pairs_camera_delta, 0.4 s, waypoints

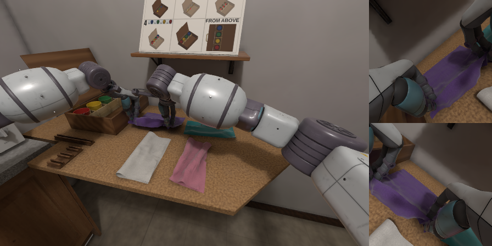R -75 -2 685, 0 85 52, 13 -52 84, 0, tips 24 54 153, 30 74 153, 5 62 155. L -257 -34 730, 0 85 52, -43 47 -77, 0, tips 22 -51 154, 29 -68 155, 5 -63 155. Base. Head 10 32. Camera 1327, 0 -85 -52

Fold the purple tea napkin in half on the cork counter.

R: position x=-4 y=+7 z=-22 rotation rx=-0.4 ry=+0.0 rz=+0.0 thumb thumb_x=-1 thumb_y=+12 thumb_z=-5 index index_x=+0 index_y=-4 index_z=-1 middle middle_x=+1 middle_y=-6 middle_z=-3 | L: position x=-6 y=+8 z=-20 rotation rx=-0.2 ry=+0.0 rz=+0.0 grip=+1 thumb thumb_x=+1 thumb_y=-15 thumb_z=-5 index index_x=+0 index_y=+10 index_z=-4 middle middle_x=+1 middle_y=+6 middle_z=-3 | base forward=+0 left=+0 turn_left=+0.0 | head pan=-0.1 tilt=+0.0
